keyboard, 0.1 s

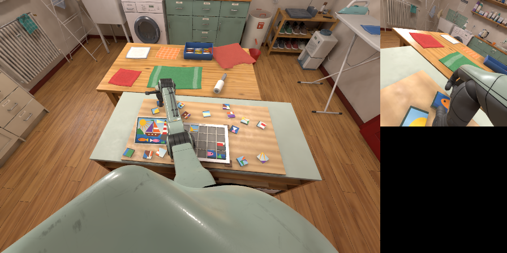R -206 721 704, -17 99 -4, -22 0 97, 28, tips 22 23 129, 22 89 131, 8 52 90, -13 48 80. Base. Head 46 55. Camera 757, 0 82 57, 100 0 0

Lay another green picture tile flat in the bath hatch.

> d1 f5 s1 x1
